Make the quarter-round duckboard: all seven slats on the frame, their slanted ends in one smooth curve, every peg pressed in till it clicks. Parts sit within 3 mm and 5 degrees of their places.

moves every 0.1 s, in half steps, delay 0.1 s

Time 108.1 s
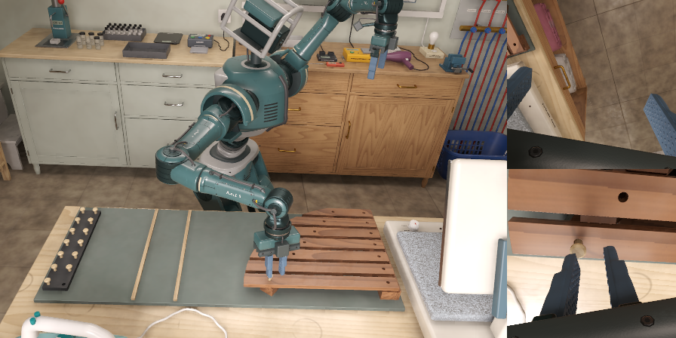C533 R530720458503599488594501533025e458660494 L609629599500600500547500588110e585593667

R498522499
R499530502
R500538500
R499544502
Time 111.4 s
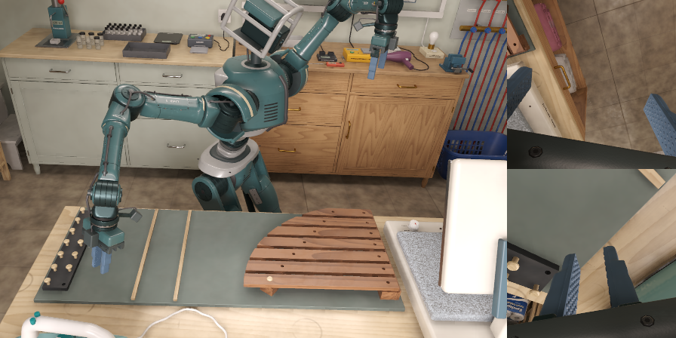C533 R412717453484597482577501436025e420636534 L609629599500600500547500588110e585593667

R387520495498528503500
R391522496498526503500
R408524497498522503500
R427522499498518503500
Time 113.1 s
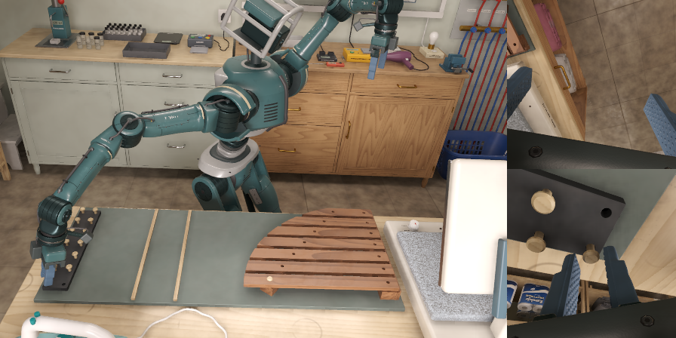C533 R378729452476596485556501417025e421653526 L609629599500600500547500588110e585593667

hold
hold
R500500500500500500475
hold
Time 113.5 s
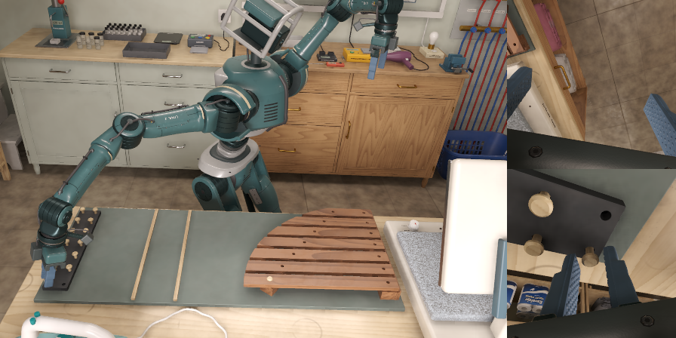C533 R378729452476596485556501417025e421654525 L609629599500600500547500588110e585593667

hold
hold
hold
hold
R500486500
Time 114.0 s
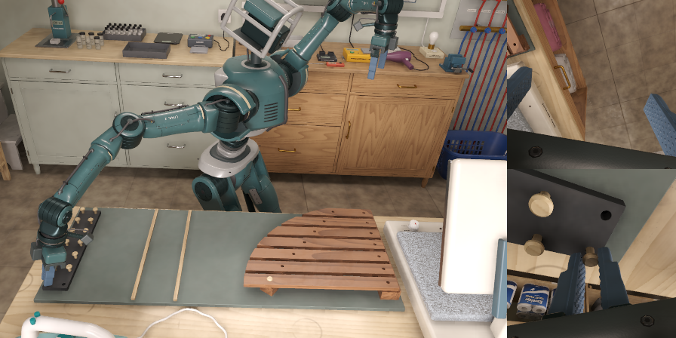C533 R378729452476596485556501417015e421654525 L609629599500600500547500588110e585593667

R500474500
R499464502
R502460501
R517450501500496500500
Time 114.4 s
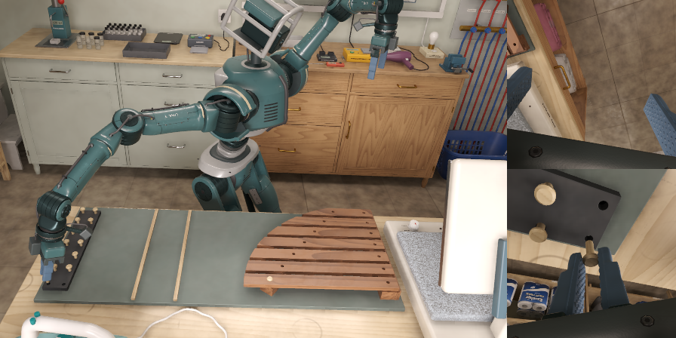C533 R378724452476596485556501417015e421651526 L609629599500600500547500588110e585593667

R538444500500490500500
R567448502500482500500
R593460502498476499500
R607476503500472497500
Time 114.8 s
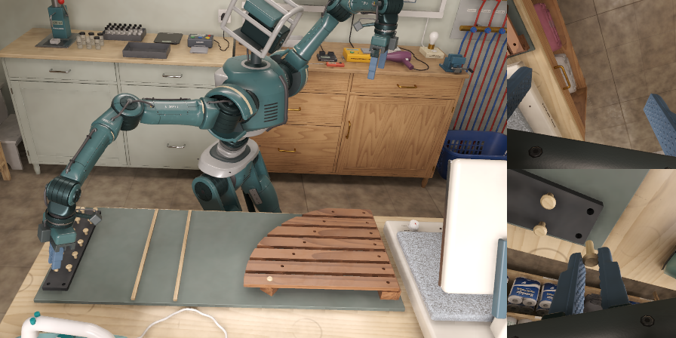C533 R389713452477596483563502423015e420642531 L609629599500600500547500588110e585593667

R612490504501472498500
R613498502501470498500
R613500502500470500500
R614500504500470500500
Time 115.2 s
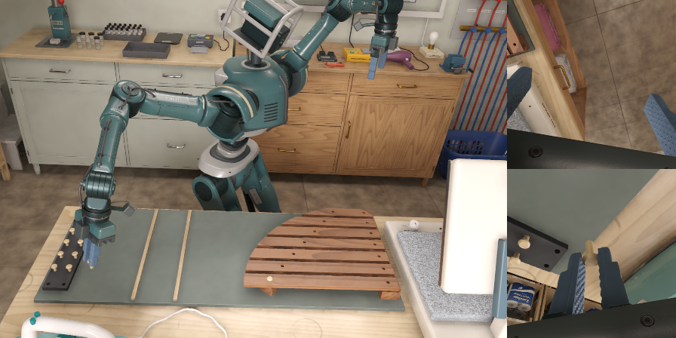C533 R412711453482596479578502438015e420634536 L609629599500600500547500588110e585593667

R613500502501472498500
R613500502501472498500
R612502504501470498500
R614502504500470500500
